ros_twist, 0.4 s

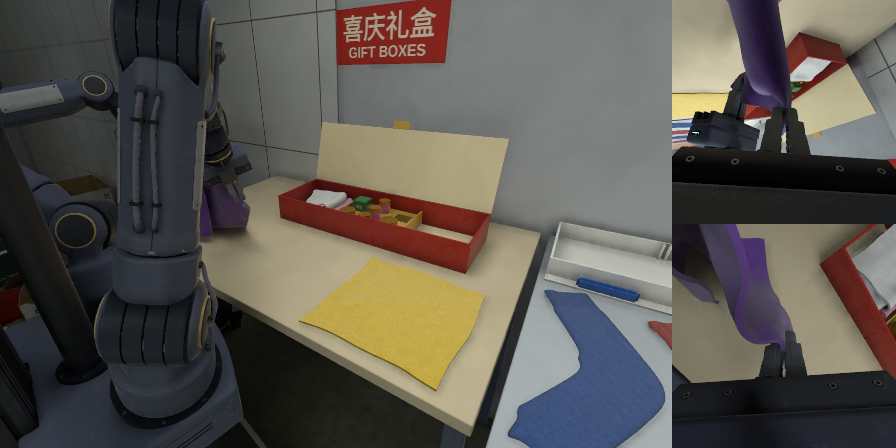R 360 115 140, 36 21 -91, 89 -36 27, 3. L 320 235 246, 66 -42 -62, 71 62 34, 5. Base. Camera -6 -614 433, 62 65 -44, 72 -70 -3

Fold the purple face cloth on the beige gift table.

right_twist: {linear: {x: -0.002, y: -0.122, z: 0.078}, angular: {x: -0.48, y: 0.03, z: 0.20}}
right_gripper: {position: 0.000}
left_twist: {linear: {x: 0.004, y: -0.086, z: 0.019}, angular: {x: -0.13, y: 0.03, z: -0.38}}
left_gripper: {position: 0.003}
cmd_vel: {linear: {x: 0.000, y: 0.000}, angular: {z: 0.000}}
